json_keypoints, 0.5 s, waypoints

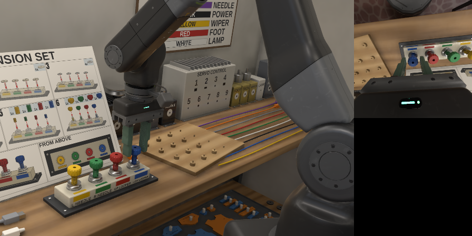R 424 253 82, 0 0 -100, -52 86 0, 37. Base. Camera -448 431 492, 90 -28 -34, -25 -96 11
{"arm": {"points": [424.3, 253.5, 202.1, 438.8, 228.8, 82.2, 409.5, 277.6, 82.1]}, "base": [0.0, 0.0, 0.000]}

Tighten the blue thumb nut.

{"arm": {"points": [424.8, 253.5, 202.2, 433.1, 239.1, 82.2, 416.1, 267.2, 82.2]}, "base": [0.1, -0.1, 0.000]}
